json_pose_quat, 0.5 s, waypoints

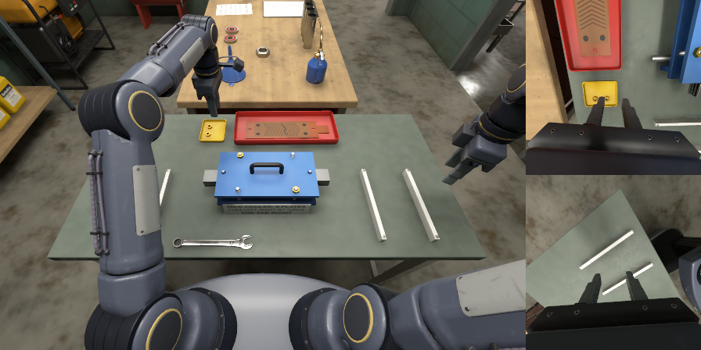R 361 -429 1015, 0 0 -100, -87 50 0, 45. L 636 149 964, -1 0 -100, -99 11 1, 31. Base. Head 0 55. Camera 45 -1 1451, 57 0 -82, 0 -100 0
{"right": {"position": [0.361, -0.429, 1.015], "rotation": [0.002, 0.501, -0.866, 0.001], "gripper": 0.045}, "left": {"position": [0.636, 0.149, 0.964], "rotation": [0.004, 0.666, -0.746, 0.000], "gripper": 0.031}, "base": [0.000, 0.000, 0.000], "head": [0.001, 0.962]}

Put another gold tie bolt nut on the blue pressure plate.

{"right": {"position": [0.360, -0.429, 1.016], "rotation": [0.002, 0.501, -0.866, 0.000]}, "left": {"position": [0.698, 0.201, 0.865], "rotation": [-0.003, 0.706, -0.708, 0.003]}}
